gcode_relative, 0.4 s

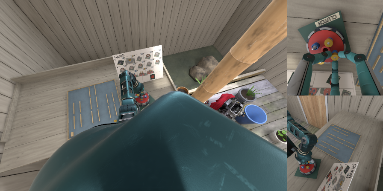R 356 -349 95, 0 1 -100, 88 48 1, 22, tips 0 -20 152, 16 9 152, -17 10 152. Base. Head -53 63. Camera 69 -50 885, 28 -36 -89, -79 -61 0

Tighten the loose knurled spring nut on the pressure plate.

G91 G1 X-0.8 Y0.1 Z0.7 A-0.1 B0.0 C47.1 S24.8
M100 (thumb) 0.0 -1.3 0.2
M100 (index) 1.2 0.7 0.1
